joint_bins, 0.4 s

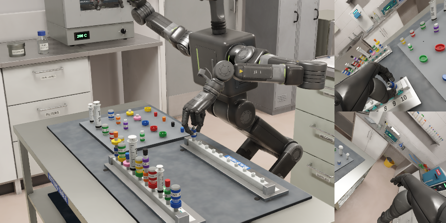R joints 148 65 -77 89 -84 115 -154, 369 -395 1273, 0 0 -100, 100 0 0, 96, tips 15 -12 123, 21 106 124, 4 106 125, -13 107 122, -28 104 102. L joints 53 94 -40 124 74 -61 37, 426 394 937, 3 -1 -100, -100 -1 -3, 17, tips 14 -30 124, 23 -61 125, 4 -62 125, -10 -43 56, -22 -42 51. Torso joints 214. Base. Camera 1241 1654 1534, -46 -82 -33, -87 50 -2

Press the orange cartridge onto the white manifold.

128 128 128 128 128 128 128 255 128 128 128 128 128 128 128 128 128 128 128 128 128 128 128 142 108 148 126 133 90 128 107 129 133 128 129 121 128 130 121 128 128 129 131 129 130 133 128 128 128 128
